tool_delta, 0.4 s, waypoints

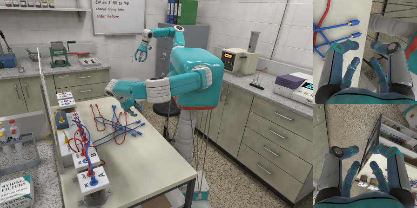R -122 404 1641, -29 96 -3, 9 0 -100, 34, tips 0 -24 124, 24 0 123, 0 24 123, -24 0 123. L -94 535 996, 46 79 42, -4 -45 89, 34, tips 0 24 123, 24 0 123, 0 -23 123, -23 0 123. Base. Camera 649, 2 44 90, 100 -4 0

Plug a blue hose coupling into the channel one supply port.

R500500500500500500501i500500500m500500500r500500500 L530512572496499498501t500500500i500500500m500499501r499500500 B500500500
